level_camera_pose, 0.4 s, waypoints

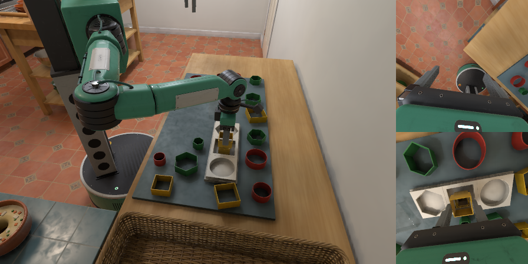R 100 562 615, 0 100 -1, -16 -1 -99, 49. L -48 367 1556, 0 100 0, 39 0 -92, 110. Base. Camera 1448, 0 66 75, 100 0 0
R525640404500600499484499401049 L488592639500600500539500408110 B500500500

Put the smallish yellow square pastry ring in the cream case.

R525642404499600499484499401043
